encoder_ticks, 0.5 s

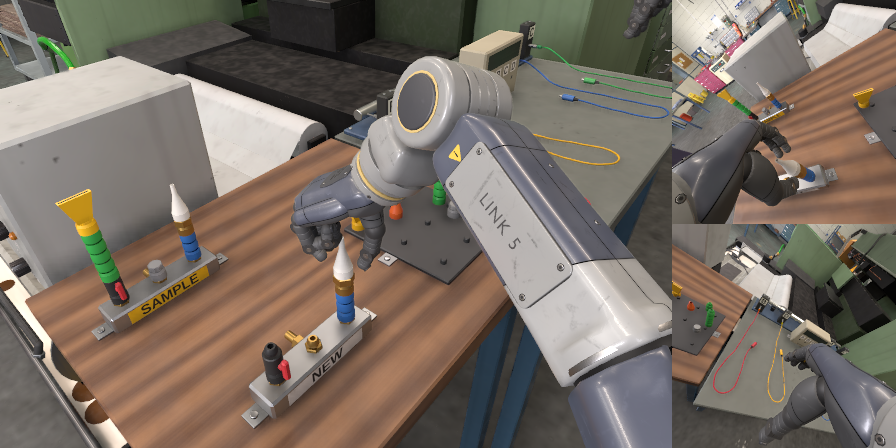R joints -55 81 52 106 -64 -101 -36, 493 -131 1161, 0 0 -100, 100 0 0, 96, tips 15 -12 123, 21 106 124, 4 106 125, -13 107 122, -28 104 102. L joints 73 69 -72 95 46 -78 41, 531 422 1021, 4 -3 -100, -90 -44 -2, 36, tips 15 -20 124, 24 -71 125, 6 -71 125, -10 -41 58, -22 -41 53. Torso joints 619. Base. Camera 182 642 1369, 68 -42 -60, -56 -83 -5
1423,2971,2639,3252,1318,901,1635,96,15,-12,123,21,106,124,4,106,125,-13,107,122,-28,104,102,2874,2831,1230,3124,2573,1163,2515,36,15,-20,124,24,-71,125,6,-71,125,-10,-41,58,-22,-41,53,619,0,0,2048

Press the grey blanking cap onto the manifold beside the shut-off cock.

1423,2971,2639,3252,1318,901,1635,96,15,-12,123,21,106,124,4,106,125,-13,107,122,-28,104,102,2684,2872,1210,3122,2488,1029,2777,39,15,-19,123,24,-74,126,6,-74,125,-10,-40,64,-21,-40,58,618,0,0,2048
